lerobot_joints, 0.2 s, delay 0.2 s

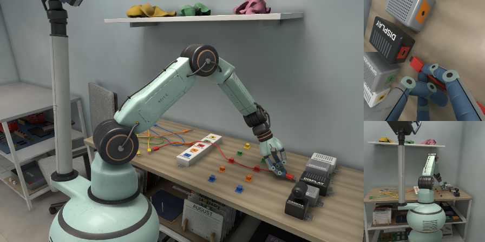R joints 26 41 91 -49 35 -76, 464 -379 30, -1 -54 -84, -1 84 -54, 14, tips 0 28 101, 8 0 147, -8 0 147. Torso joints 228. Base. Camera -478 -604 622, 73 57 -37, 60 -80 -3
{"j1.pos": 26.0, "j2.pos": 40.8, "j3.pos": 91.4, "j4.pos": -48.9, "j5.pos": 34.7, "j6.pos": -75.8, "grip.pos": 10, "thumb_x.pos": 0.0, "thumb_y.pos": 28.2, "thumb_z.pos": 101.2, "index_x.pos": 8.2, "index_y.pos": -0.1, "index_z.pos": 146.6, "middle_x.pos": -8.2, "middle_y.pos": -0.1, "middle_z.pos": 146.6, "t1.pos": 228.3, "forward.pos": 0.0, "left.pos": 0.0, "turn_left.pos": 0.0}

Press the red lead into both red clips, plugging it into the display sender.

{"j1.pos": 25.8, "j2.pos": 41.2, "j3.pos": 92.1, "j4.pos": -57.0, "j5.pos": 35.0, "j6.pos": -68.0, "grip.pos": 0, "thumb_x.pos": 0.0, "thumb_y.pos": 28.1, "thumb_z.pos": 101.2, "index_x.pos": -2.2, "index_y.pos": -0.5, "index_z.pos": 141.9, "middle_x.pos": 2.1, "middle_y.pos": -0.6, "middle_z.pos": 141.9, "t1.pos": 228.3, "forward.pos": 0.0, "left.pos": 0.0, "turn_left.pos": 0.0}
